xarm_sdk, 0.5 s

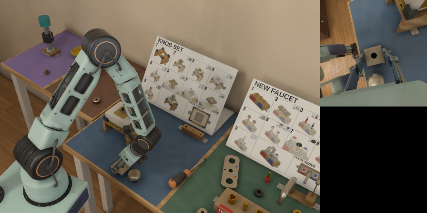R 320 -93 830, 12 49 -86, 97 -26 -1, 61. Base. Camera -475 -615 1963, 68 31 -66, 42 -91 1
arm.set_servo_cartesian([319.9, -93.2, 830.2, -179.4, -30.1, 74.8])
arm.set_gripper_position(375)
base.move(0.0, 0.0, 0.0)

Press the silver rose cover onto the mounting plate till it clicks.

arm.set_servo_cartesian([341.1, -82.6, 929.8, -179.5, -29.9, 65.9])
arm.set_gripper_position(318)
